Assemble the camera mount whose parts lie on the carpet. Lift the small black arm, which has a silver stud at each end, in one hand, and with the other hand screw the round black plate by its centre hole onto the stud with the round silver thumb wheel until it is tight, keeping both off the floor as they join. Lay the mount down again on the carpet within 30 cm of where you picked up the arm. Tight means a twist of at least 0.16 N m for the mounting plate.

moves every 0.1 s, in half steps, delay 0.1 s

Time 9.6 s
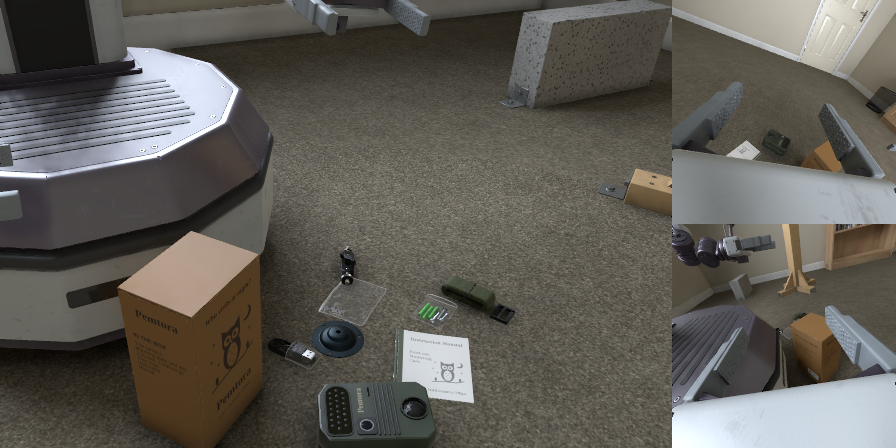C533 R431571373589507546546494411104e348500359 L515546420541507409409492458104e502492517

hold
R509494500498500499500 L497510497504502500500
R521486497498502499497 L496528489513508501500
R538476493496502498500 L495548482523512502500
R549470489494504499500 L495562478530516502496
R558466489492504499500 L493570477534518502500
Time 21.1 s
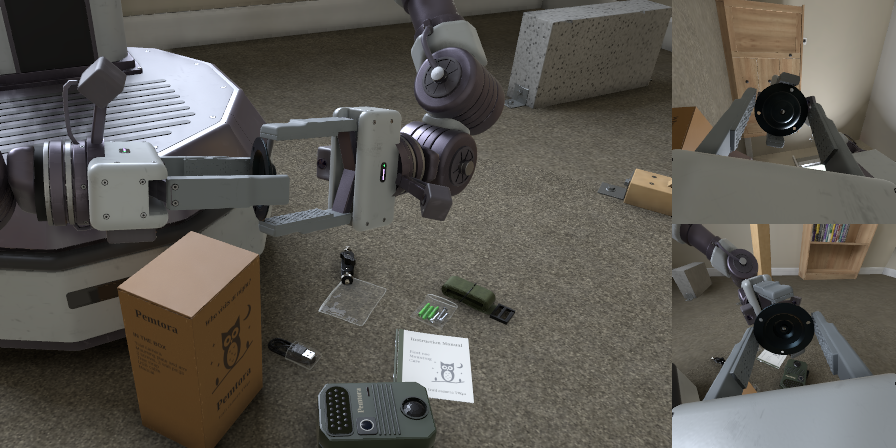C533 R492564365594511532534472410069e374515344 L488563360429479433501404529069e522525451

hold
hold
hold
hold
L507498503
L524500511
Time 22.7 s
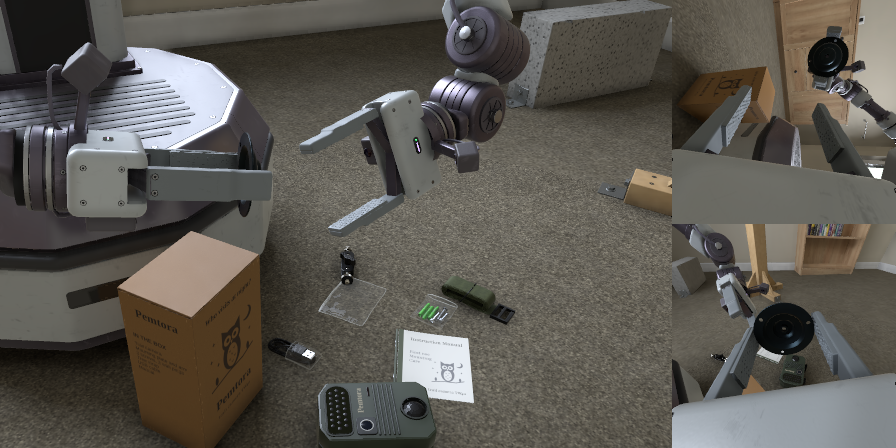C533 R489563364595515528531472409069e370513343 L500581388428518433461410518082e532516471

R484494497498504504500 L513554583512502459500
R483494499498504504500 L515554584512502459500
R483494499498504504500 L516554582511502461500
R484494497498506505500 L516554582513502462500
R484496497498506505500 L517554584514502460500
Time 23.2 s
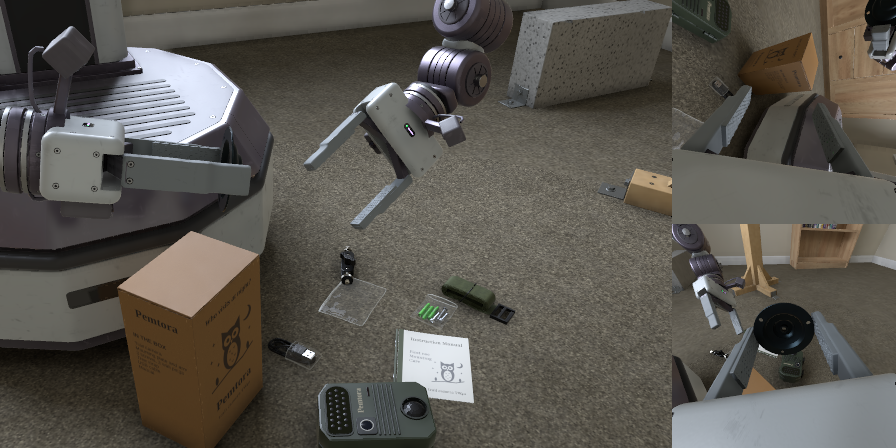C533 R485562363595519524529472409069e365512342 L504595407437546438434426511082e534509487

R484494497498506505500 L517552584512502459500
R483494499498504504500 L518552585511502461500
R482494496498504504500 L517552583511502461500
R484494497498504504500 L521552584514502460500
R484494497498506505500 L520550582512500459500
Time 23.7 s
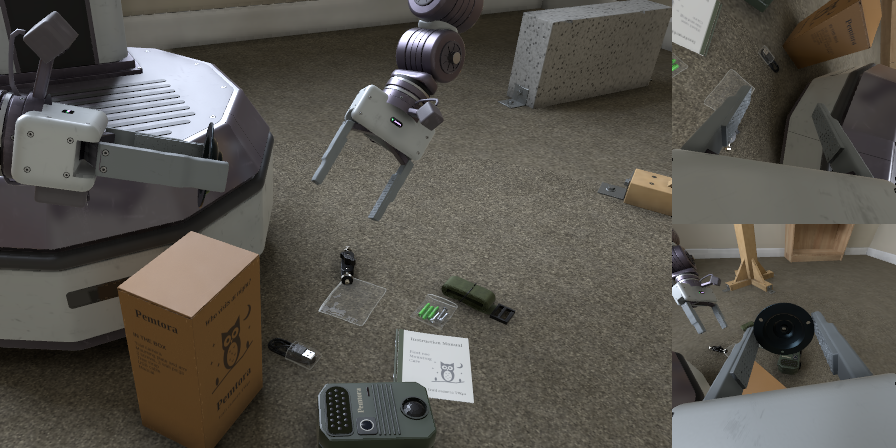C533 R481561363595524519526471408069e361510341 L509608428455570444414450507082e533502498

R484494497496506505500 L518554576512500459496
R483494499496506505500 L512560565511500461500
R484494497498506505500 L508570545513502462484
R484494497 L503580528514502460500
R486494498498504504500 L498580510513502462482
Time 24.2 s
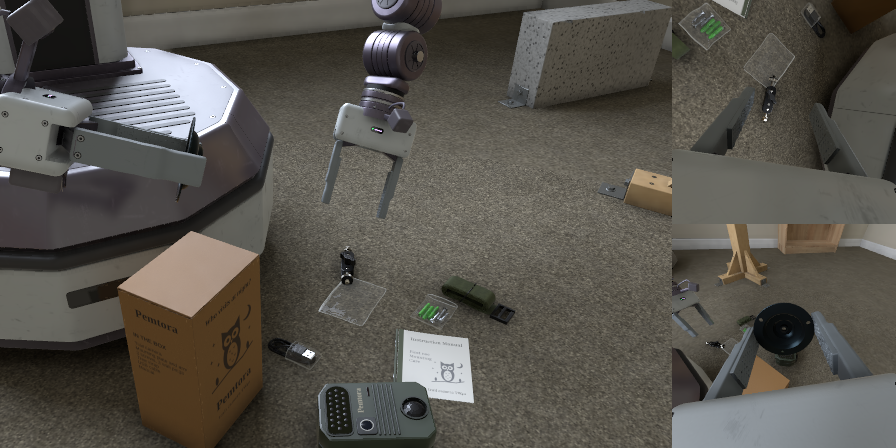C533 R477560362595529514523470407069e356508341 L513623443480586452402480504070e529503505

R486496498498504504500 L495570502510500467500
R489496499 L496550498506500476500
hold
hold
L502498501501500498500
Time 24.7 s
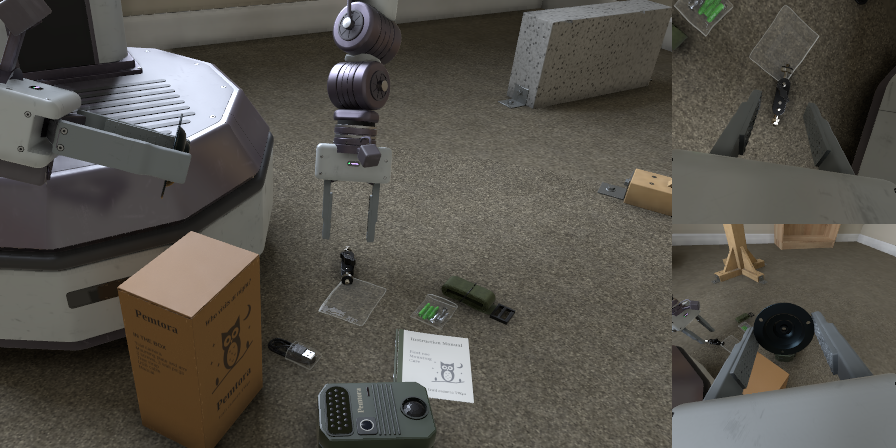C533 R475560362594531512522470407069e354506341 L512635444498591458400500504055e519515503

hold
hold
L500508500500500500491
L500518500500500500480
L500526500
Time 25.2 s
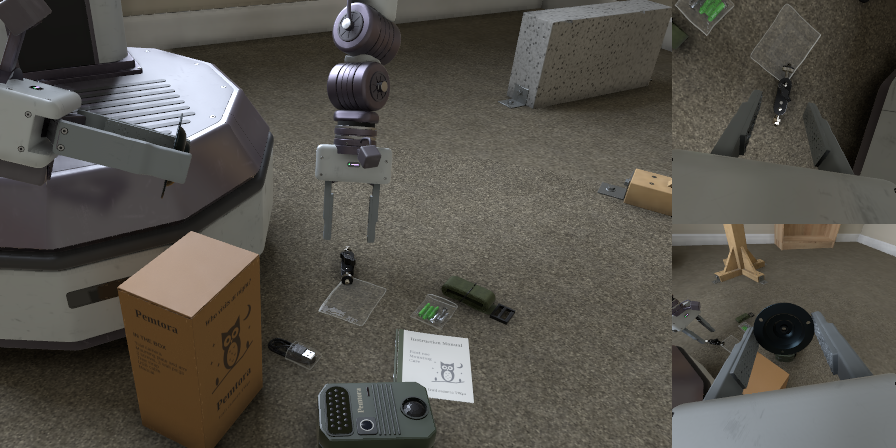C533 R475560362594531512522470407069e354506341 L512636444498591458400500504052e519515502

L500530500500500500485
L502534501
L500534500
L500530500
L500526500
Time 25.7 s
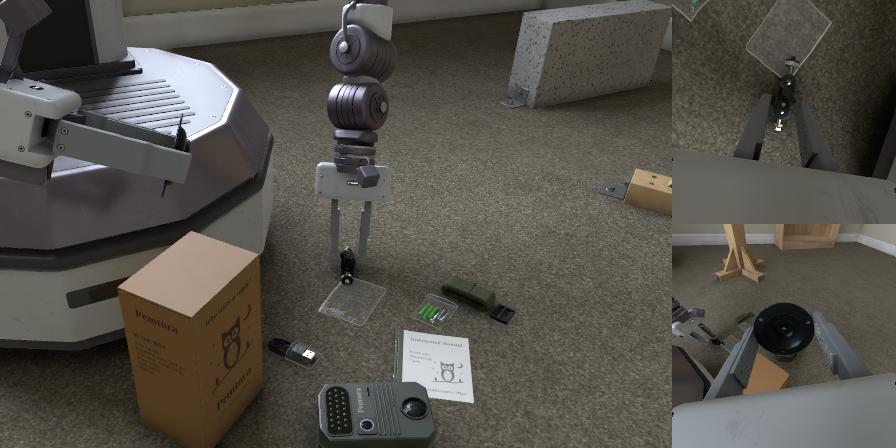C533 R475560362594531512522470407069e354506341 L512644444498591458400500505033e515520499

L500518500
L500512500
hold
hold
L500504500500500500490
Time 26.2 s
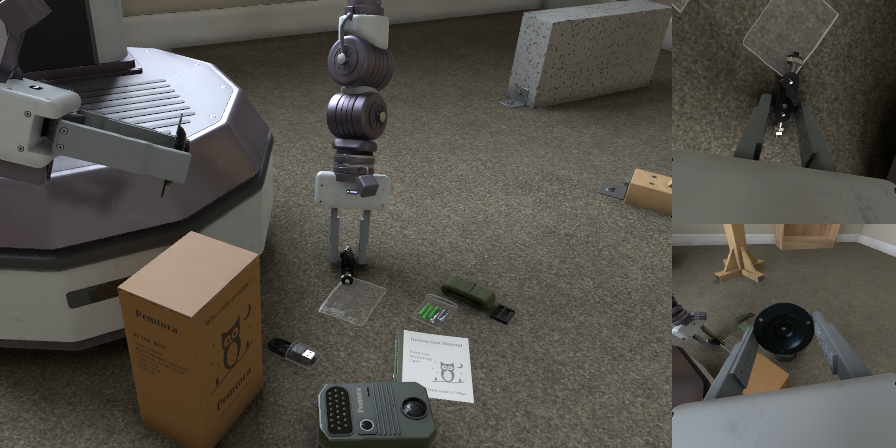C533 R475560362594531512522470407069e354506341 L512647444498591458400500505032e513523496

L500504500500500500490
L500504500500500500490
L498502499500500500490
L498500499500500500490
L498500499500500500490
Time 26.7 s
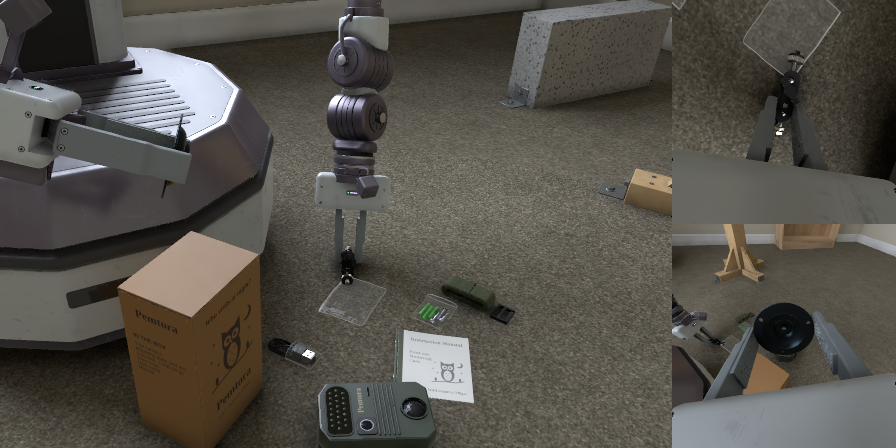C533 R475560362594531512522470407069e354507341 L512648444498591458400500505019e513524496

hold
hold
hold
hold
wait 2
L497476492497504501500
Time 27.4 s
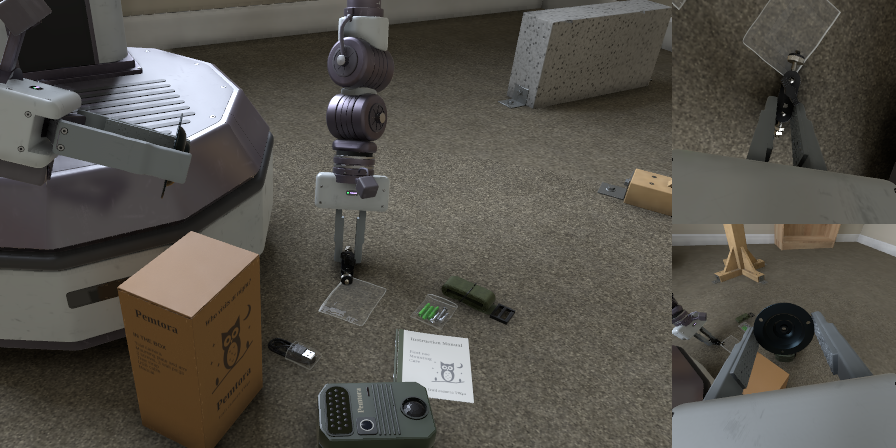C533 R475560362594531512522470407069e354506341 L512648444498591458400500504019e513524496

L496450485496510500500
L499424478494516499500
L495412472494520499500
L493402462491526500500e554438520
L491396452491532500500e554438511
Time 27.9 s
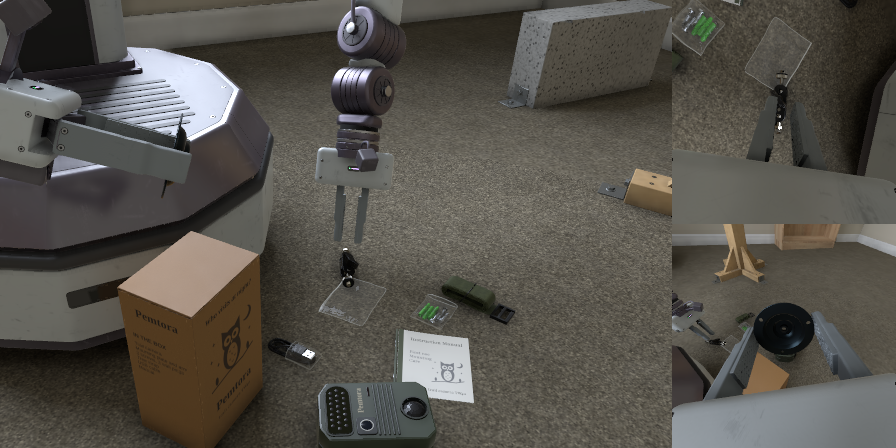C533 R475560362594531512522470407069e354507341 L511633439494589455401501515017e520515500

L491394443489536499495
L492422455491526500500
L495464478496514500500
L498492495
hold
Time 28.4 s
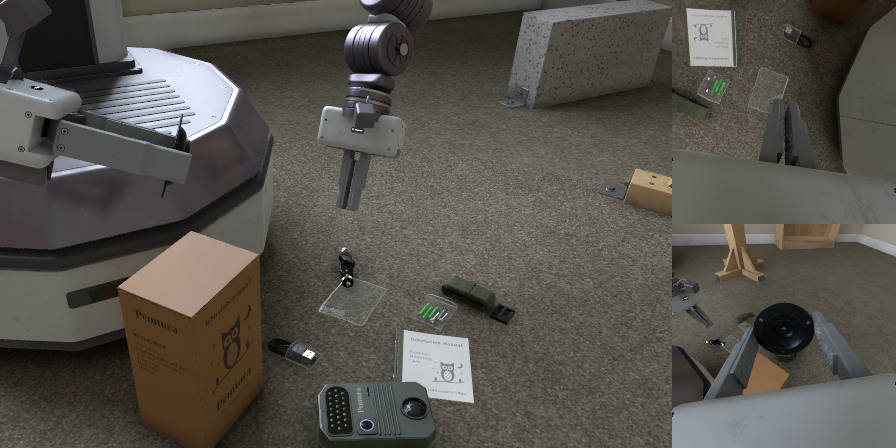C533 R475560362594531512522470407069e354506341 L509616430484587453406502535006e530504501

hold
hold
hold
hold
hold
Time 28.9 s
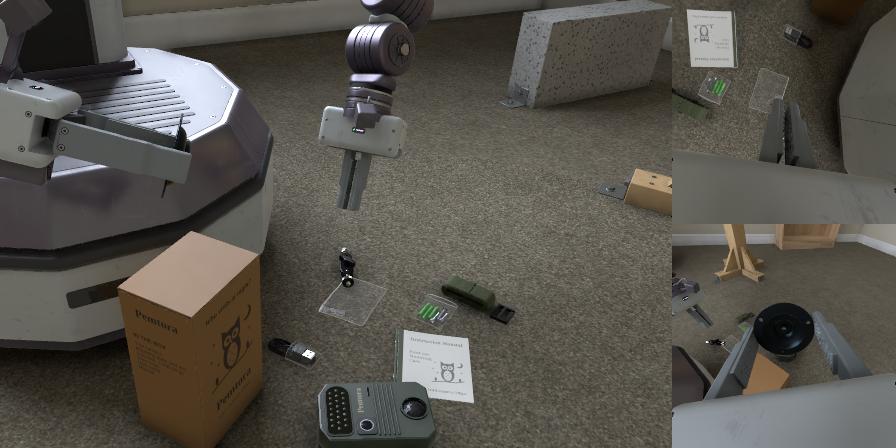C533 R475560362594531512522470407069e354506341 L509616430484587452406502535006e531504501

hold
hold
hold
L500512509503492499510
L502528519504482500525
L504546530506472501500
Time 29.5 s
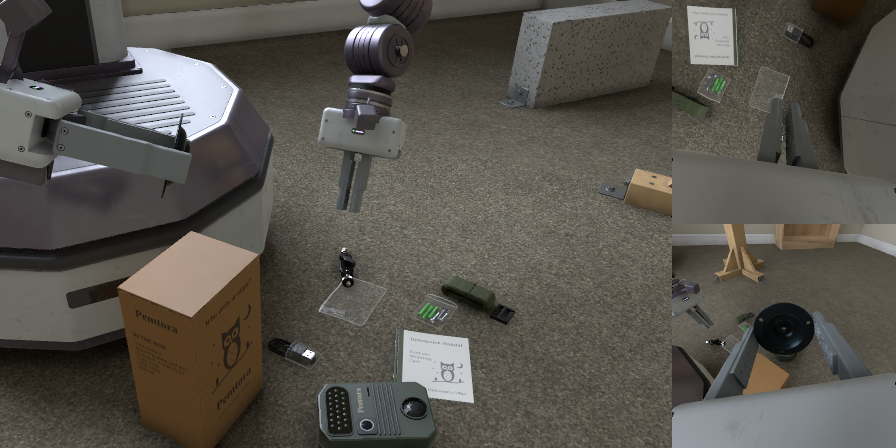C533 R475560362594531512522470407069e354506341 L510618431486587453405502532011e530504501

L506554536506468501530
L506558540508464501500
L507558538509464500523
L504550535507468499500
L503542528504474500500
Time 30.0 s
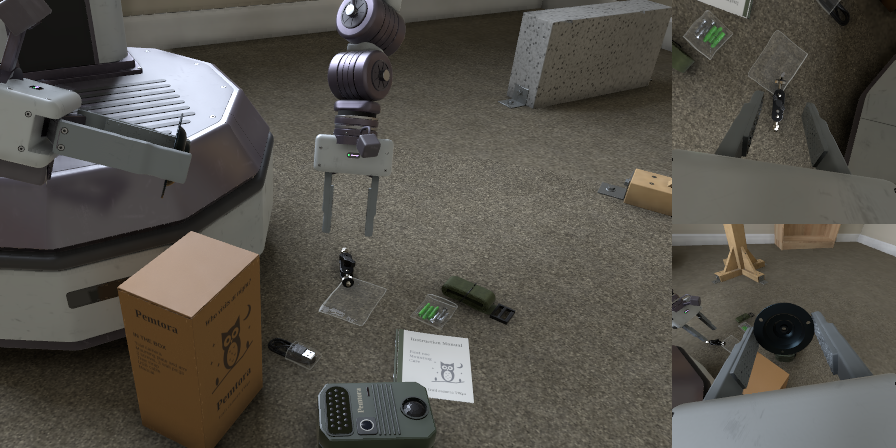C533 R475560362594531512522470407069e354506341 L511631439498590456400500505055e522512503

L503524517503486499500
L503508508503494499500
L502500501
L500498500
hold
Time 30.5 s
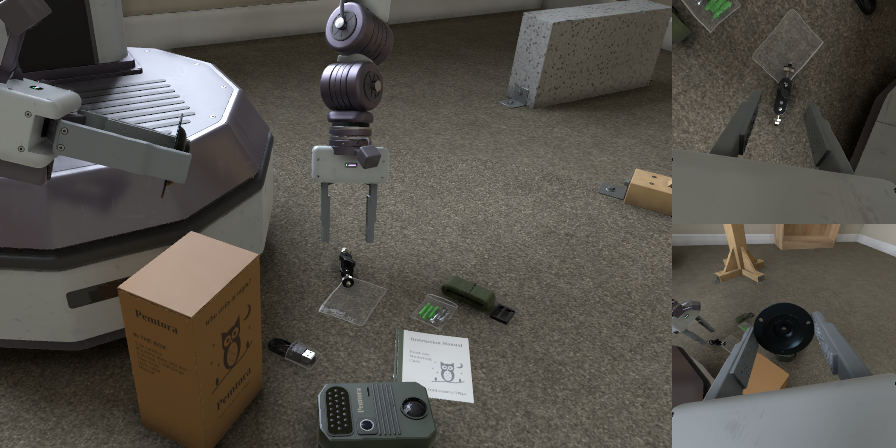C533 R475560362594531512522470407069e354506341 L512636442502591458400500496056e517516503

L500502500500500500491
L500512500
L500522500500500500482
L500528500
L499532502500500500491
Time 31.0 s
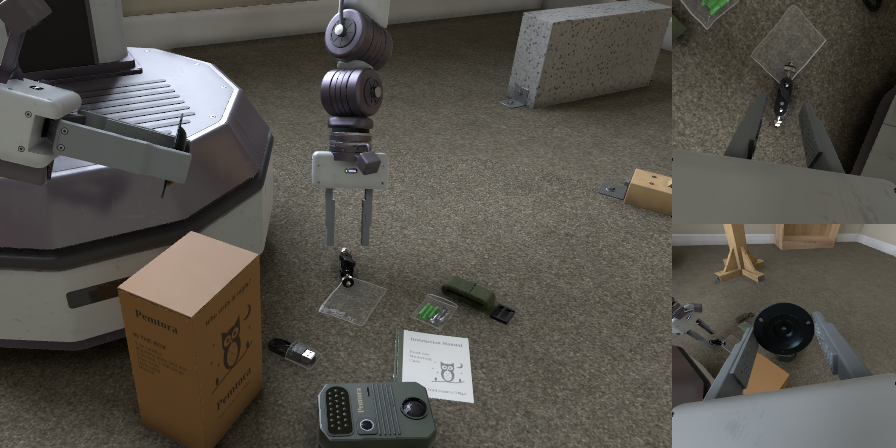C533 R475560362594531512522470407069e354506341 L512639442502591458400500496038e516517502

L499534502
L500532500
L500528500
L500522500
L500516500
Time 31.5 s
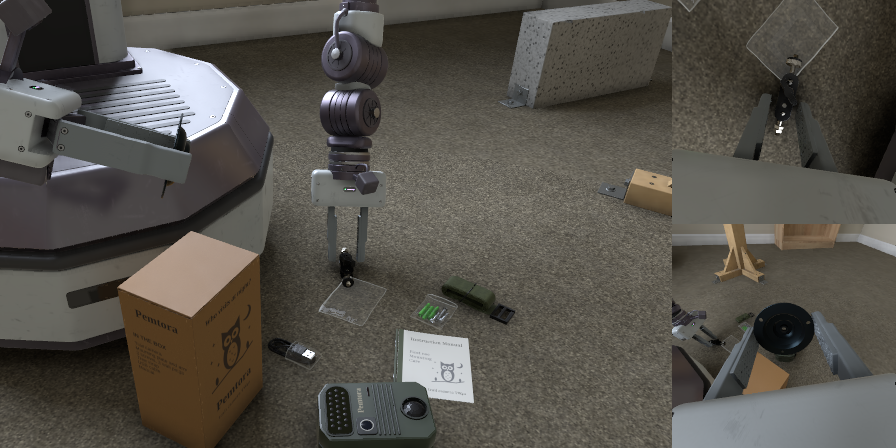C533 R475560362594531512522470407069e354506341 L512646443502591458400500496033e512523498

L500508500
hold
L499506502500500500476
hold
hold
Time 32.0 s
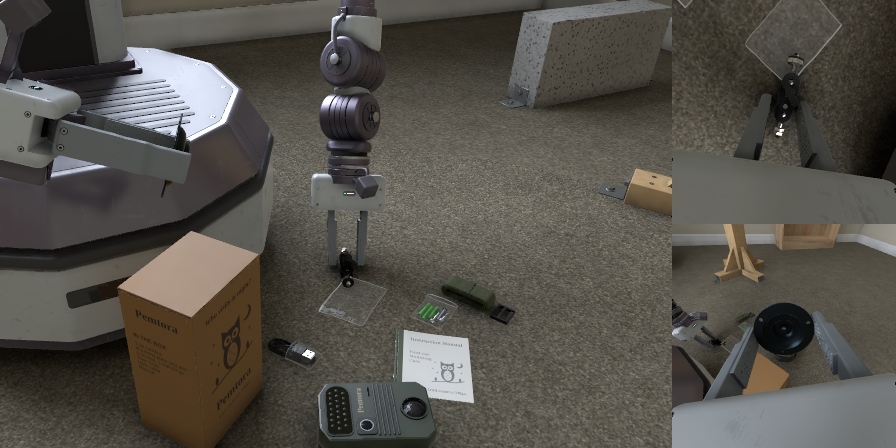C533 R475560362594531512522470407069e354506341 L512647442502591458400500496032e511524497

hold
hold
hold
hold
hold
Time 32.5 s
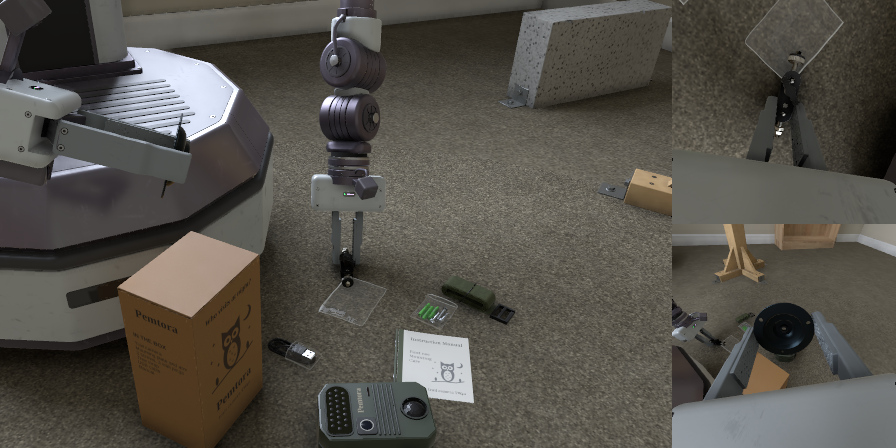C533 R475560362594531512522470407069e354506341 L512648443502591458400500496019e511524497

hold
hold
L497476492498506499500
L497452483496512500500
L498422475494518499500
L496408470494522499500
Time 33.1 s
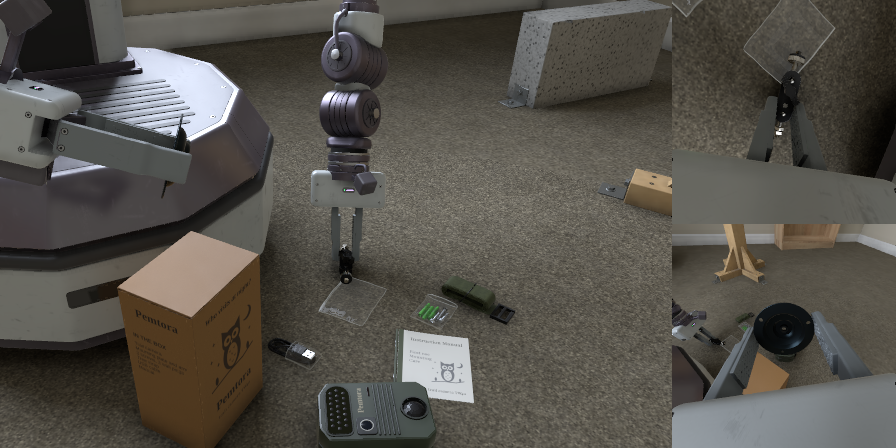C533 R475560362594531512522470407069e354506341 L511644441501590457400500499019e513522498

L494398460492528499500
L491394452491534500500
L489392442488538501500
L489394438488540501500
L488396435487540499500
